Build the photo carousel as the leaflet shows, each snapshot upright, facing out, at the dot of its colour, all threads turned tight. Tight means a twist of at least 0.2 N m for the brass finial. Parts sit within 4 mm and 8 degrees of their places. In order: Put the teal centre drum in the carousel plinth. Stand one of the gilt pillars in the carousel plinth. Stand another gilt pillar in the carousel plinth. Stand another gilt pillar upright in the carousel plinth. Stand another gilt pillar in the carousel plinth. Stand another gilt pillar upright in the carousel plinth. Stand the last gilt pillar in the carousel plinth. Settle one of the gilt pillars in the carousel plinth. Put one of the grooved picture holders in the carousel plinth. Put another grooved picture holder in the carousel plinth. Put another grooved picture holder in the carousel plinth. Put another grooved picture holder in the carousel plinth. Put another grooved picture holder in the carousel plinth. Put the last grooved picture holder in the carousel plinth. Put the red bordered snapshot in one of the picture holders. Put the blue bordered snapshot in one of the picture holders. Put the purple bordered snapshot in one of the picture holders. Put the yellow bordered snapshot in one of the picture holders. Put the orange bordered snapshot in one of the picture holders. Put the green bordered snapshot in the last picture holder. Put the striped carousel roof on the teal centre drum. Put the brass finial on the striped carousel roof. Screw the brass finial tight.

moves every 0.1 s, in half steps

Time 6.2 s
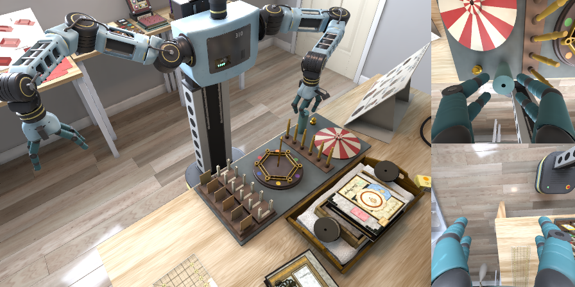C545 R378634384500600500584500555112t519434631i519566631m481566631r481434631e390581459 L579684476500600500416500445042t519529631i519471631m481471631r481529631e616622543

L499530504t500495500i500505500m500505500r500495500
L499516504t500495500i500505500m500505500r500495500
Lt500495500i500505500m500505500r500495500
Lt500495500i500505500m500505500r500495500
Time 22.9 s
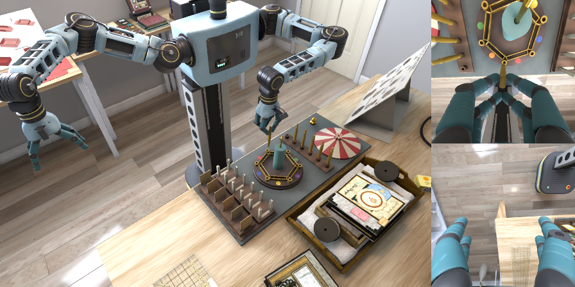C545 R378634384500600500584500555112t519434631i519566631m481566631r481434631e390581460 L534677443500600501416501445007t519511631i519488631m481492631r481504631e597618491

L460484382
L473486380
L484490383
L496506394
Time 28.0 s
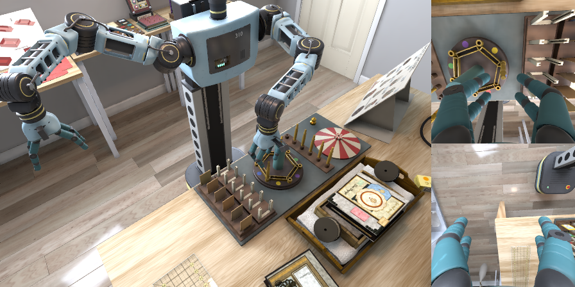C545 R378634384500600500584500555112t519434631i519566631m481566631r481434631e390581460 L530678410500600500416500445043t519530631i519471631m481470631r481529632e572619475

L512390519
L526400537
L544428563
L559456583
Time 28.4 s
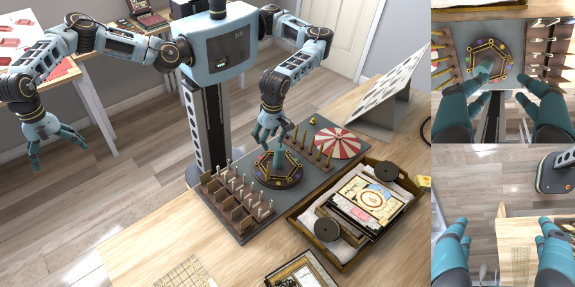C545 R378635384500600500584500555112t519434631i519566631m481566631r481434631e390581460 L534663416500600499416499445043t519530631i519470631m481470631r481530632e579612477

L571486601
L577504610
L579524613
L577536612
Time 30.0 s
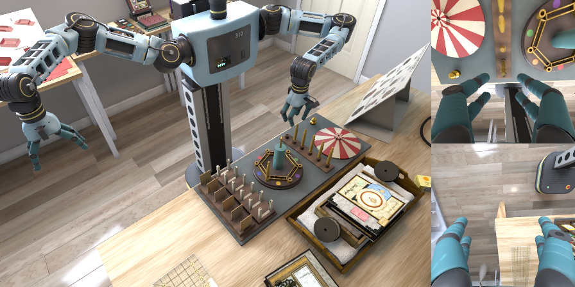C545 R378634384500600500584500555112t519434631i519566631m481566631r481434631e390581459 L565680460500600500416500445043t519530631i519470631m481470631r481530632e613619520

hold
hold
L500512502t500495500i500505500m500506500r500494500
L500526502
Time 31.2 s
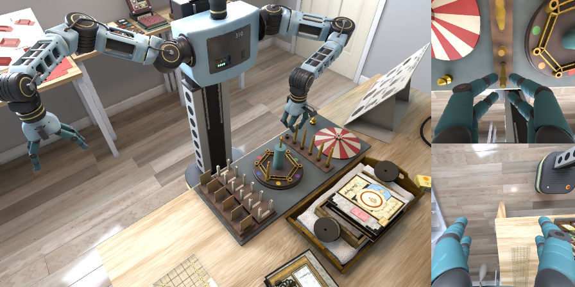C545 R378634384500600500584500555112t519434631i519566631m481566631r481434631e390581459 L565690460500600500416500445015t519516631i519485631m481485631r481515632e613623519

Lt500495500i500506500m500506500r500494500
Lt500495500i500506500m500506500r500494500
Lt500499500i500501500m500506500r500494500
Lm500506499r500494499
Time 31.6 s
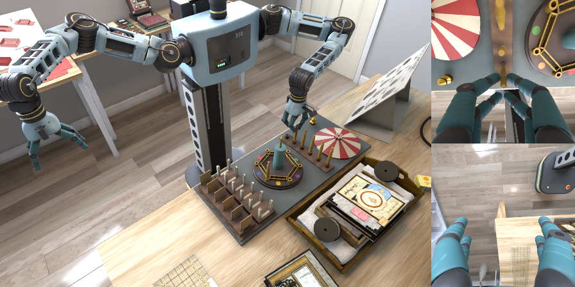C545 R378634384500600500584500555112t519434631i519566631m481566631r481434631e390581459 L565690460500600500416500445009t519513632i519487632m481492631r481508632e613623519

Lt500496499i500506498m500503499r500497499
Lt500493497i500511495m500506496r500493496
Lt500492497i500511496m500507496r500493496
Li500511496
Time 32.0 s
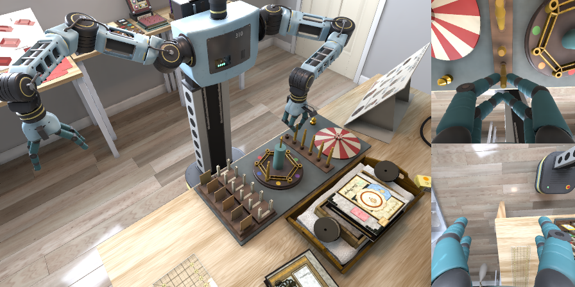C545 R378634384500600500584500555112t519434631i519566631m481566631r481434631e390581459 L565690460500600500416500445007t519512631i519489632m481494630r481506630e613623519

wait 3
L501498502
L501494502
L501488502
L501484502
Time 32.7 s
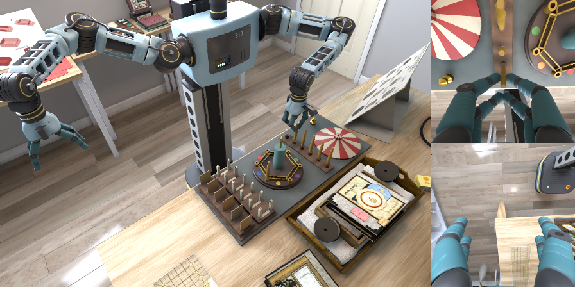C545 R378634384500600500584500555112t519434631i519566631m481566631r481434631e390581459 L565689460500600500416500445007t519512631i519489632m481494630r481506630e613622519

L500482502
hold
hold
hold
hold
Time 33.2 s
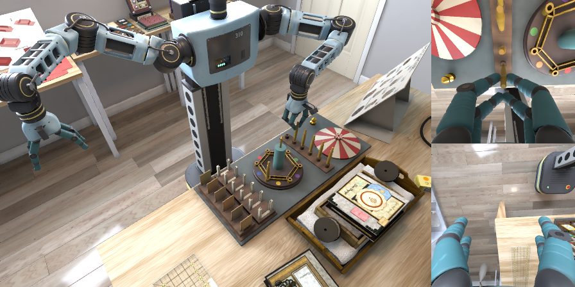C545 R378634384500600500584500555112t519434631i519566631m481566631r481434631e390581459 L565687460500600500416500445007t519512631i519489632m481494630r481506630e613622519

L502482500
L501464494
L501456471
L501460447
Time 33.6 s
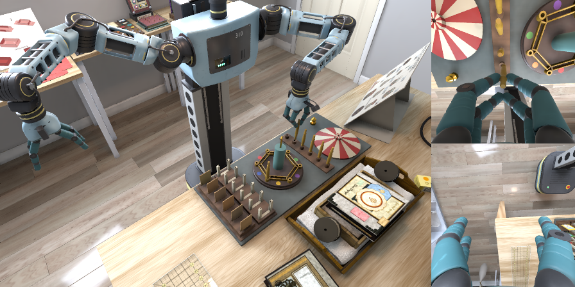C545 R378634384500600500584500555112t519434631i519566631m481566631r481434631e390581459 L565682458500600500416500445007t519512631i519489632m481494630r481506630e613620518

L498464417
L496462396
L486460383
L479460381
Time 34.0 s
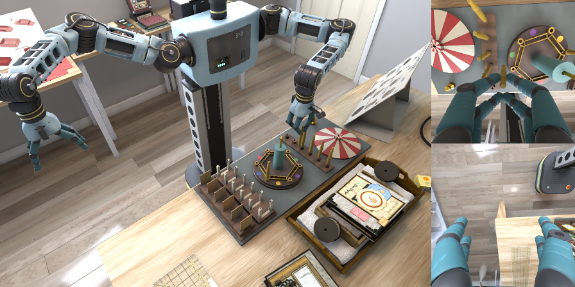C545 R378635384500600500584500555112t519434631i519566631m481566631r481434631e390581459 L564675439500600501416500445007t519512631i519489632m481494630r481506630e608618505

L470460383
L461466385
L455482392
L451502401
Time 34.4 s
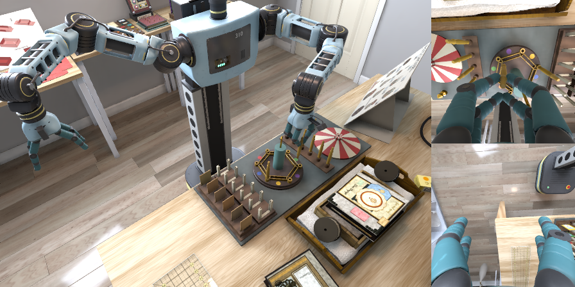C545 R378634384500600500584500555112t519434631i519566631m481566631r481434631e390581460 L558671420499600502416500445007t519512631i519489632m481494630r481506630e595616489

L455532418
L461556434
L472562456
L482556473
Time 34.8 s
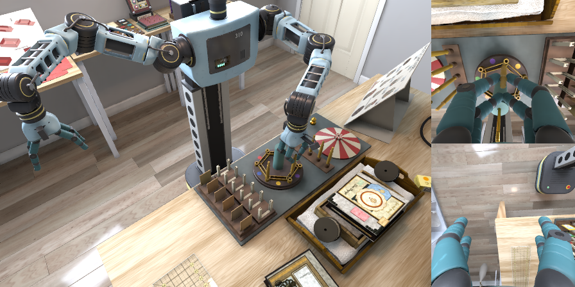C545 R378635384500600500584500555112t519434631i519566631m481566631r481434631e390581460 L551679408500600502416500445007t519512631i519489632m481494630r481506630e582619479

L490534489
L497518497
hold
hold
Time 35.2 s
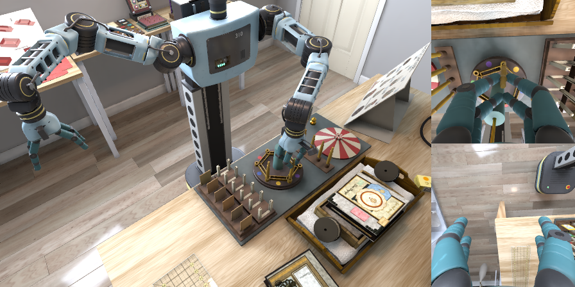C545 R378634384500600500584500555112t519434631i519566631m481566631r481434631e390581460 L550682407500600500416500445007t519512631i519489632m481494630r481506630e579621478

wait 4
L501500504
L503502505
hold
L501504504
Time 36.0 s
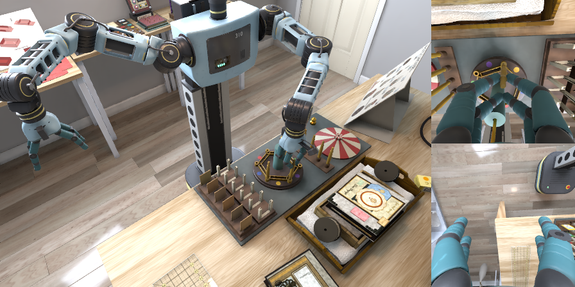C545 R378634384500600500584500555112t519434631i519566631m481566631r481434631e390581460 L551683407500600500416500445007t519512631i519489632m481494630r481506630e580621478

L499504504
L499506504
L501508502
L501506502
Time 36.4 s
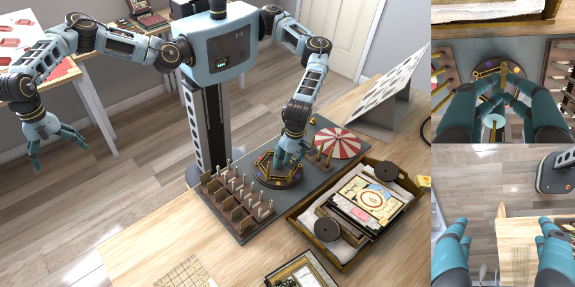C545 R378634384500600500584500555112t519434631i519566631m481566631r481434631e390581460 L550684407500600500416500445007t519512631i519489632m481494630r481506630e580622478

hold
hold
hold
L499504504
L499510504
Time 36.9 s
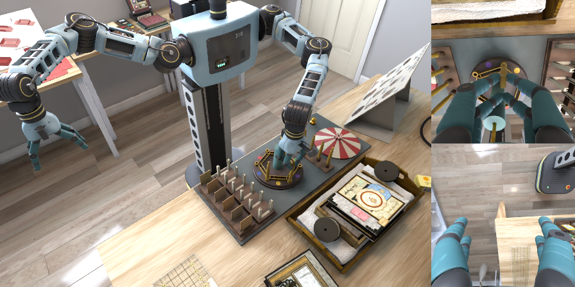C545 R378634384500600500584500555112t519434631i519566631m481566631r481434631e390581460 L550685407500600500416500445007t519512631i519489632m481494630r481506630e580622478

L500512502
L500512502
hold
L500504502
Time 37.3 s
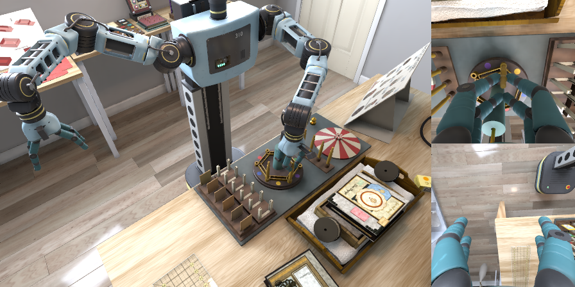C545 R378634384500600500584500555112t519434631i519566631m481566631r481434631e390581460 L550687407500600500416500445007t519512631i519489632m481494630r481506630e579623478

L500500502
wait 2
Lt500497499i500506498m500503499r500497499
Lt500499500i500499500m500499500r500499500
Lt500502500i500498500m500498500r500502500
Lt500504500i500496500m500496500r500504500
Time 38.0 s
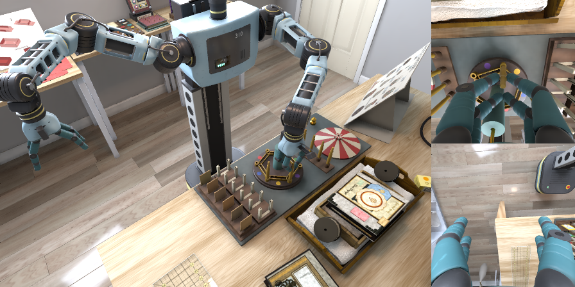C545 R378634384500600500584500555112t519434631i519566631m481566631r481434631e390581460 L550687407500600500416500445010t519513631i519486632m481492630r481507631e579623478

Lt500511500i500490499m500488500r500513500
Lt500512499i500489499m500486500r500515500
Lt500507499i500492499
Lt500502500m500493501
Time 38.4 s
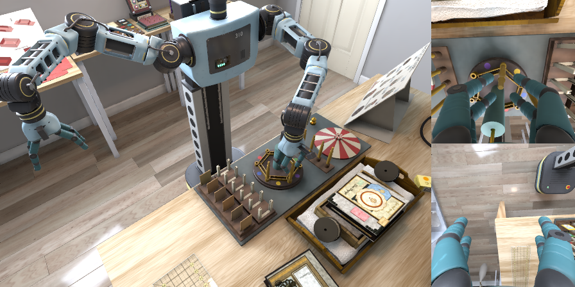C545 R378634384500600500584500555112t519434631i519566631m481566631r481434631e390581460 L550687407500600500416500445031t519524631i519477631m481479631r481521631e579623478

Li500499500r500504500
hold
Lm500499500
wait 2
L501478504t500507500i500494500m500493500r500507501
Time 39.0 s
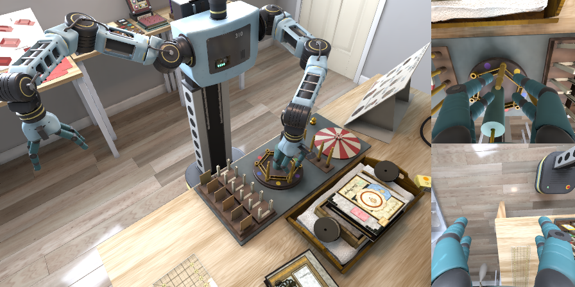C545 R378634384500600500584500555112t519434631i519566631m481566631r481434631e390581460 L550687407500600500416500445031t519523631i519476631m481477631r481524631e579623478

L501456504r500507500
L503430505
L508420510t500502500i500497500
L521426522r500501500
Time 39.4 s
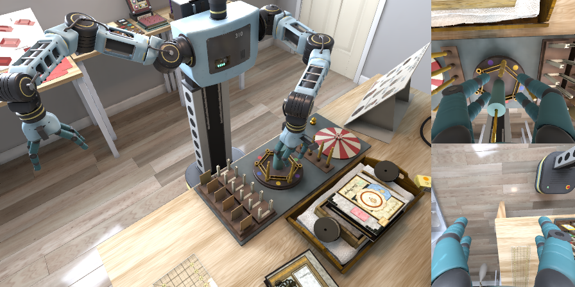C545 R378634384500600500584500555112t519434631i519566631m481566631r481434631e390581460 L551678408500600500416500445043t519530631i519471631m481471631r481530631e581619479

L536444538
L553474561
L564496580
L568514598
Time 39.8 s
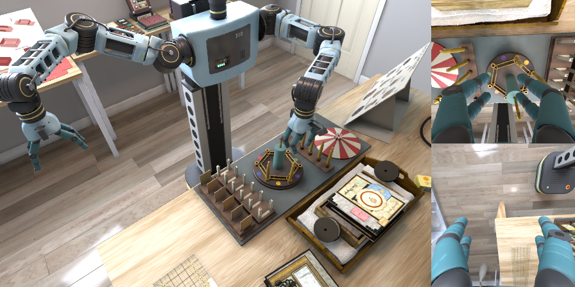C545 R378634384500600500584500555112t519434631i519566631m481566631r481434631e390581460 L559671418500600499416500445043t519530631i519470631m481470631r481530631e591616486

L565520609
L557522618
L547522623
L535522620
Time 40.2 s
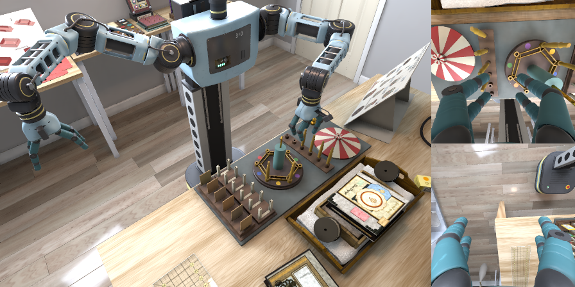C545 R378634384500600500584500555112t519434631i519566631m481566631r481434631e390581460 L568674434500600499416499445043t519530631i519470631m481470631r481530631e606617502

L525522612e545502590
L515524586
L508526560
L502520532
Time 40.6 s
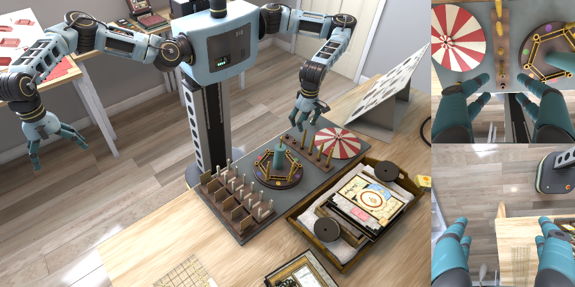C545 R378634384500600500584500555112t519434631i519566631m481566631r481434631e390580460 L571678450500600499416500445043t519530631i519470631m481470631r481530631e612618515

hold
hold
hold
hold
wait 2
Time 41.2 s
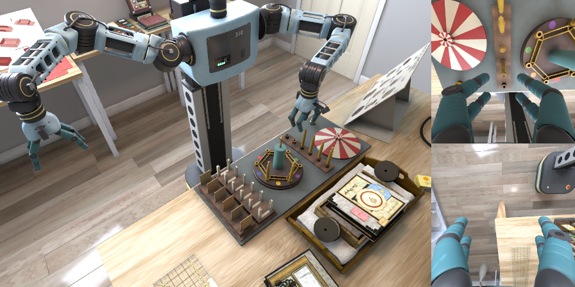C545 R378634384500600500584500555112t519434631i519566631m481566631r481434631e390580460 L571679451500600500416500445043t519530631i519470631m481470631r481530631e612618516

L501512504t500495500i500505500m500505500r500495500
L501526504
L501540504t500495500i500505500m500505500
L500544502t500495500i500505500m500505500r500495500
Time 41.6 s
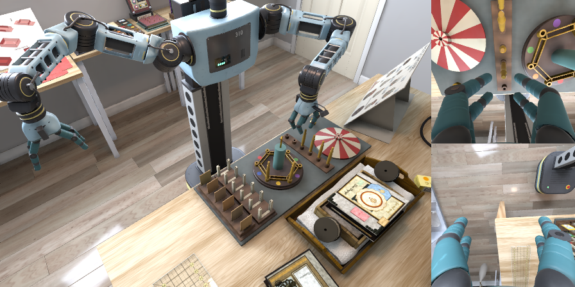C545 R378634384500600500584500555112t519434631i519566631m481566631r481434631e390580460 L571684452500600500416500445034t519525631i519475631m481475631r481526631e612620516

L500542502t500495500i500505500m500506500r500495500
L499536504t500495500i500505500r500495500
L501522504t500495500i500505500m500505500r500495500
Lt500495500i500505500m500505500r500495500
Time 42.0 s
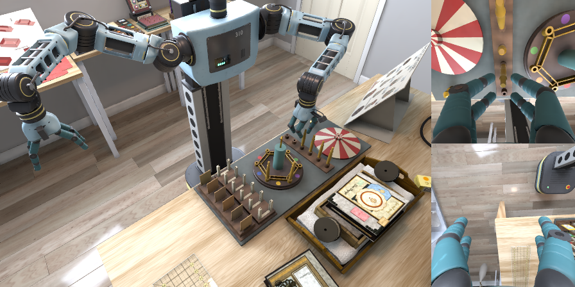C545 R378634384500600500584500555112t519434631i519566631m481566631r481434631e390580460 L571690452500600500416500445022t519519631i519480631m481481631r481520631e612623516

L501502502t500495500i500505500m500505500r500495500
Lt500495500i500505500m500505500r500495500
Lt500495500i500505500m500505500r500495500
Lt500495500i500505500m500505500r500495500
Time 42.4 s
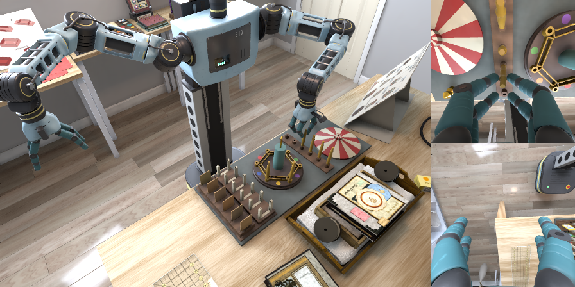C545 R378634384500600500584500555112t519434631i519566631m481566631r481434631e390580460 L571690452500600500416500445011t519513631i519486631m481486631r481515631e612623516

Lt500495500i500505500m500505500r500495500
Lt500499500i500501500m500505500r500495500
Lm500505499r500495500
Li500500499m500506500r500495500
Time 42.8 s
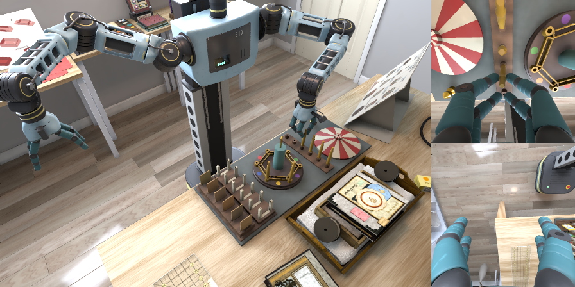C545 R378634384500600500584500555112t519434631i519566631m481566631r481434631e390580460 L571690452500600500416500445010t519512632i519486632m481492631r481509631e612623516

Lr500495500
Lt500498499i500502499m500502500r500497500
Lt500495498i500507498m500504498r500496498
hold
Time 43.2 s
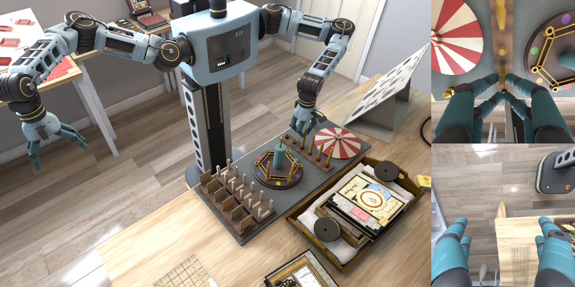C545 R378634384500600500584500555112t519434631i519566631m481566631r481434631e390580460 L571690452500600500416500445008t519511631i519487631m481494631r481507631e612623516

Li500507498
Lr500496498
L501494502
L501488502
L500482502
L500482502
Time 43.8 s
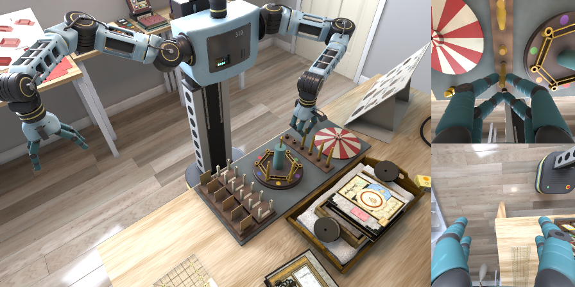C545 R378634384500600500584500555112t519434631i519566631m481566631r481434631e390580460 L571688452500600500416500445008t519511631i519487631m481494631r481507631e612622516

hold
L501492502
hold
hold
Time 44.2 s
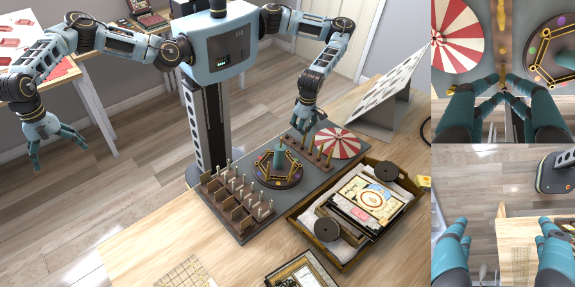C545 R378634384500600500584500555112t519434631i519566631m481566631r481434631e390580460 L571687452500600500416500445008t519511631i519487631m481494631r481507631e612622516

hold
L498482501i500507498m500504498
L490466498
L470462488t500495499r500495498
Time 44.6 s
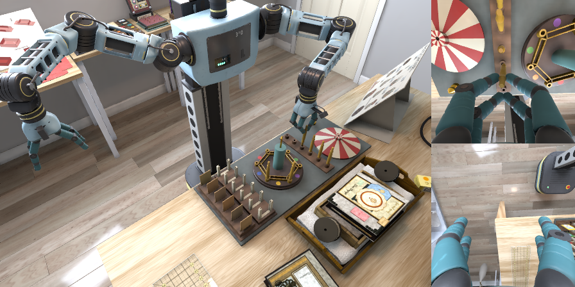C545 R378634384500600500584500555112t519434631i519566631m481566631r481434631e390580460 L570683451500600500416500445007t519511631i519487631m481494631r481507631e612621516

L446470478
L416482464t500495498i500508497m500505498
L394490454
L379494449
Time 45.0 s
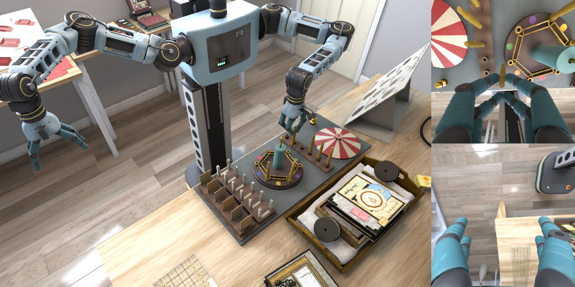C545 R378634384500600500584500555112t519434631i519566631m481566631r481434631e390580460 L559680446500600500416500445007t519510631i519487631m481494631r481507631e607620505

L376494446r500494497
L374494445t500495498i500510496m500506497
L375494448t500494498m500507497r500493497
L384494452
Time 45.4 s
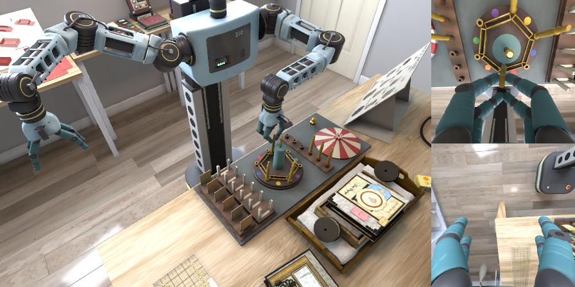C545 R378634384500600500584500555112t519434631i519566631m481566631r481434631e390580460 L535680435500600501416501445007t519510631i519487631m481494631r481507630e593621488

L399496458
L427508469
L455520482
L479520493
